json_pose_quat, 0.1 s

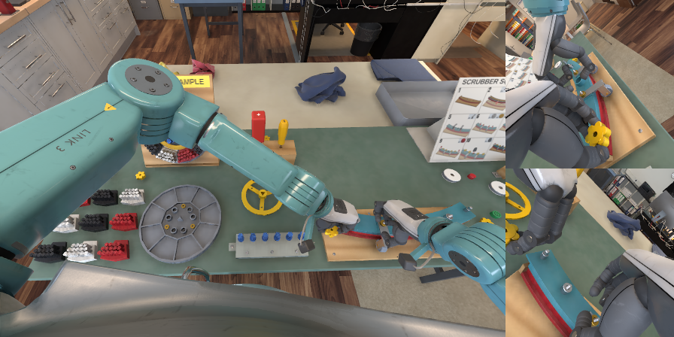R 326 -286 129, 0 0 -100, 98 18 0, 13, tips 17 27 106, 17 67 108, 7 44 74. L 306 -159 136, 1 -4 -100, -25 97 -4, 19, tips 16 -29 124, 24 -66 125, 7 -61 125. Base. Camera 101 9 650, 57 8 -82, 14 -99 0
{"right": {"position": [0.326, -0.286, 0.129], "rotation": [0.001, 0.640, 0.768, 0.001], "gripper": 0.013, "thumb": [0.017, 0.027, 0.106], "index": [0.017, 0.067, 0.108], "middle": [0.007, 0.044, 0.074]}, "left": {"position": [0.306, -0.159, 0.136], "rotation": [0.004, -0.128, 0.992, -0.019], "gripper": 0.019, "thumb": [0.016, -0.029, 0.124], "index": [0.024, -0.066, 0.125], "middle": [0.007, -0.061, 0.125]}, "base": [0.000, 0.000, 0.000]}

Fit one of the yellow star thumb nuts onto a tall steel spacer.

{"right": {"middle": [0.007, 0.044, 0.073]}, "left": {"position": [0.307, -0.158, 0.136], "gripper": 0.004, "thumb": [0.018, -0.047, 0.119], "index": [0.022, -0.054, 0.122], "middle": [0.006, -0.056, 0.123]}, "base": [0.012, -0.052, 0.058]}
